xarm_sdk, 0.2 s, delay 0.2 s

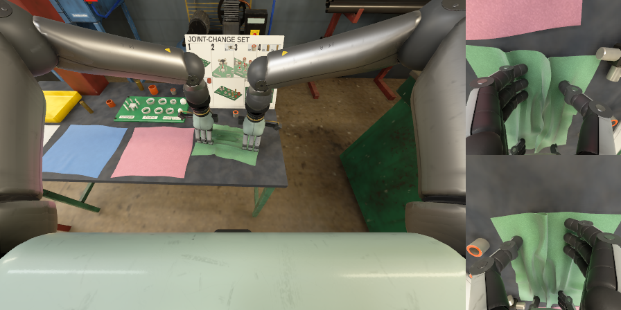R 533 -78 13, 9 -2 -100, -98 17 -10, 61, tips 0 -40 145, 23 39 147, 0 38 147, -23 38 147. L 565 106 9, 10 -2 -99, 98 -17 11, 45, tips 0 32 145, 23 -31 146, 0 -30 146, -23 -31 147. Base. Head 0 57. Camera 125 0 533, 54 0 -84, 0 -100 0
right.set_servo_cartesian([533.2, -78.4, 13.0, -174.5, 0.0, -99.7])
right.set_gripper_position(410)
right.move_thumb(0.0, -40.4, 145.1)
right.move_index(23.0, 38.6, 146.8)
right.move_middle(0.0, 38.2, 147.0)
right.move_ring(-23.0, 38.4, 146.8)
left.set_servo_cartesian([565.2, 105.9, 9.1, 174.0, 0.1, 80.0])
left.set_gripper_position(302)
left.move_thumb(0.0, 32.3, 144.8)
left.move_index(23.0, -30.8, 146.4)
left.move_middle(0.0, -30.2, 146.3)
left.move_ring(-23.0, -30.6, 146.5)
base.move(0.0, 0.0, 0.0)
head.move(0.0, 57.3)

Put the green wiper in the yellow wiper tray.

right.set_servo_cartesian([533.0, -78.2, 11.3, -174.5, 0.0, -99.7])
right.set_gripper_position(414)
right.move_thumb(0.0, -40.1, 145.2)
right.move_index(23.0, 39.0, 146.8)
right.move_middle(0.0, 37.9, 146.4)
right.move_ring(-23.0, 39.0, 146.8)
left.set_servo_cartesian([565.3, 106.0, 6.7, 173.9, 0.1, 80.0])
left.set_gripper_position(308)
left.move_thumb(0.0, 32.7, 144.9)
left.move_index(23.0, -30.1, 146.3)
left.move_middle(0.0, -30.9, 146.4)
left.move_ring(-23.0, -30.6, 146.6)
head.move(0.1, 57.3)
